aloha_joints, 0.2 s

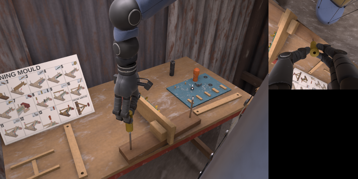R joints 103 30 -112 126 -69 2 65, 576 -76 1038, -3 3 -100, -47 88 4, 14, tips 0 -19 175, 15 18 177, -15 16 177. Torso joints 831. Base. Camera 58 247 1593, 67 -45 -59, -58 -82 -3
[1.801, 0.525, -1.959, 2.196, -1.207, 0.027, 1.143, 0.09, 0.000, -0.019, 0.175, 0.015, 0.018, 0.177, -0.015, 0.016, 0.177, 0.831, 0.000, 0.000, 0.000]

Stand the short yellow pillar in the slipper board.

[1.789, 0.524, -1.964, 2.191, -1.203, 0.014, 1.138, 0.00, 0.000, 0.002, 0.166, 0.015, -0.004, 0.168, -0.015, 0.001, 0.171, 0.831, 0.000, 0.000, 0.000]
